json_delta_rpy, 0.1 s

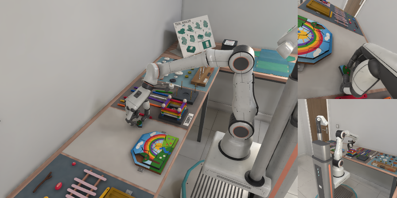R 552 192 8, -4 6 -100, 43 90 4, 13, tips 24 42 154, 24 92 156, 9 62 105, -14 57 94, -31 55 84. Camera 87 960 787, 38 -73 -57, -89 -46 -1

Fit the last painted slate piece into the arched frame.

{"arm": {"position": {"x": -0.4, "y": -0.2, "z": -0.1}, "grip": 0.08}}
